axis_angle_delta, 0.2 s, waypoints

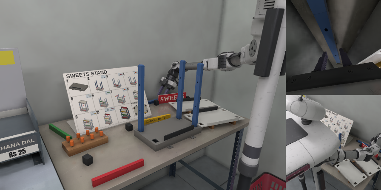R 897 71 36, -1 52 -86, -96 -25 -14, 40. Base. Camera -253 692 457, 88 -37 -31, -38 -92 1

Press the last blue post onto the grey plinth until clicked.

position: 0.0 0.0 -1.1; rotation: -0.61 -0.22 -0.76 0.1
base: 0.0 0.0 0.0
